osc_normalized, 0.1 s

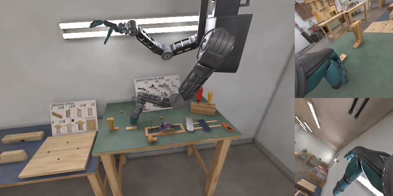R 720 127 648, 75 35 -57, 52 24 82, 96, tips 15 -12 123, 21 106 124, 4 106 125, -13 107 122. L 531 170 9, 18 0 -98, -7 -100 -1, 0, tips 17 -35 106, 19 -54 108, 7 -44 68, -10 -41 61. Base. Camera 138 926 680, 29 -83 -47, -95 -30 -5

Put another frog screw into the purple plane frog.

[0.000, 0.000, 0.000, 0.000, 0.000, 0.000, -1.00, 0.000, 0.000, 0.000, 0.000, 0.000, 0.000, 0.000, 0.000, 0.000, 0.000, 0.000, 0.000, 0.000, 0.000, 0.000, 0.000, 0.000, 0.000, 1.00, 0.000, 0.000, 0.000, 0.000, 0.000, 0.000, 0.000, 0.000, 0.000, 0.000, 0.000, 0.000, 0.000, 0.000, 0.000]
